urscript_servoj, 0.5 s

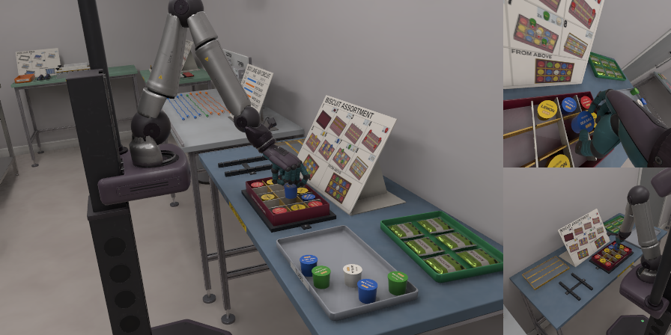R joints 3 24 -24 131 17 -10 6, 420 -187 931, 3 2 -100, 71 -71 1, 22, tips 17 21 107, 17 71 108, 6 45 64, -10 43 57, -22 41 52. Torso joints 711. Base. Camera -22 -1389 1460, 25 91 -34, 95 -29 -7
servoj([0.0573, 0.4187, -0.4136, 2.2926, 0.2948, -0.1708, 0.1071])
rq_move(197)
set_thumb([0.017, 0.021, 0.107])
set_index([0.017, 0.071, 0.108])
set_middle([0.006, 0.045, 0.064])
set_ring([-0.010, 0.043, 0.057])
set_little([-0.022, 0.041, 0.052])
set_torso([0.711])
set_base([0.000, 0.000, 0.0000])

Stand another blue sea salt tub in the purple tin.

servoj([0.1324, 0.5556, -0.3139, 2.2908, 0.2762, -0.3086, 0.1486])
rq_move(237)
set_thumb([0.017, 0.024, 0.106])
set_index([0.018, 0.067, 0.106])
set_ring([-0.010, 0.042, 0.057])
set_little([-0.021, 0.041, 0.052])
